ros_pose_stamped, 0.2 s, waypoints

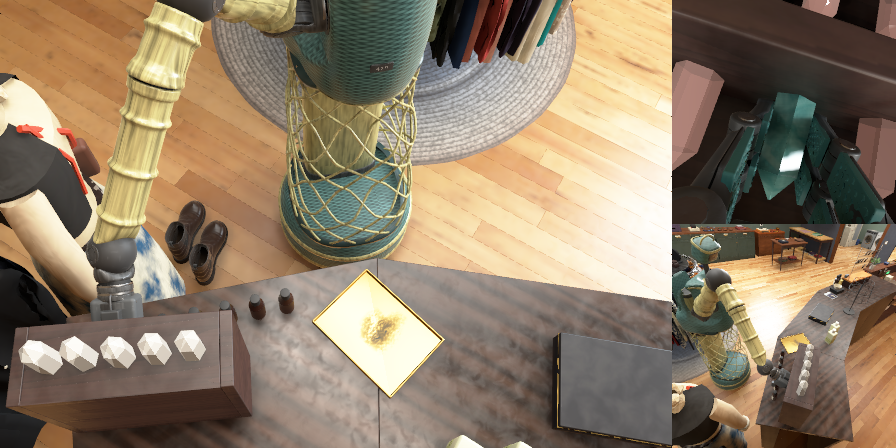R 859 -670 196, 86 -11 -49, 13 99 0, 28. Camera 1169 -373 1351, -41 12 -90, 22 98 3
pose: {position: {x: 0.8594, y: -0.6698, z: 0.1956}, orientation: {x: 0.056, y: 0.861, z: -0.033, w: 0.504}}
gripper: {position: 0.0283}

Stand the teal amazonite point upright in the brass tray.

pose: {position: {x: 0.7912, y: -0.6545, z: 0.2056}, orientation: {x: 0.058, y: 0.863, z: -0.031, w: 0.502}}
gripper: {position: 0.0208}
